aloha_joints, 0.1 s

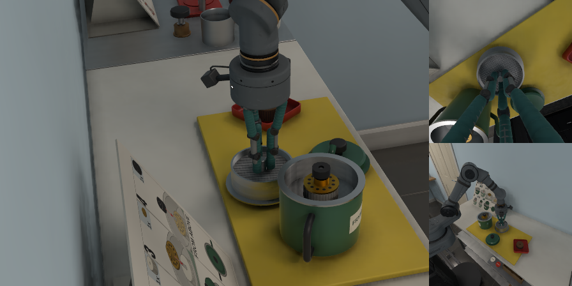R joints -16 41 32 110 -11 43 118, 533 -106 65, 0 0 -100, 43 -90 0, 15. Torso joints 803. Base. Camera 513 933 815, 8 -82 -56, -100 -6 -6
[-0.281, 0.715, 0.565, 1.921, -0.198, 0.757, 2.065, 0.11, 0.803, 0.000, 0.000, 0.000]

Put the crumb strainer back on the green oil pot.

[-0.279, 0.713, 0.556, 1.919, -0.202, 0.768, 2.062, 0.05, 0.803, 0.000, 0.000, 0.000]
